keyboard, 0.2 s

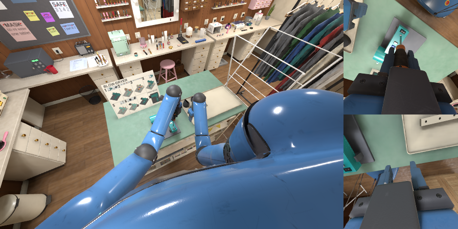R 163 738 457, 0 100 0, 91 0 42, 42. L 12 634 406, 0 100 0, -70 0 -72, 30. Base. Camera 860, 0 83 56, 100 0 0

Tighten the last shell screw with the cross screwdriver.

L> d1 w1 q24 x30
